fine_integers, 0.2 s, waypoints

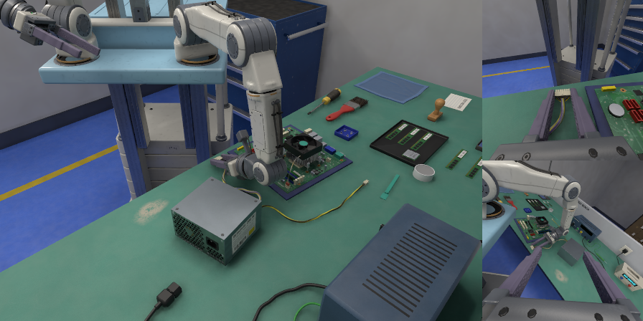R 548 -28 1214, 18 88 -44, 95 -4 30, 80. L 482 253 863, -71 -57 -42, -62 78 0, 29. Camera 1315 335 1491, -80 -2 -60, -2 100 -1
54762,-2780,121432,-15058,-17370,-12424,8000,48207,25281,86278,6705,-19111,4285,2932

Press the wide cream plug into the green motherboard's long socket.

54757,-2801,121444,-15067,-17367,-12426,8000,48160,25281,88374,6608,-19254,4257,37
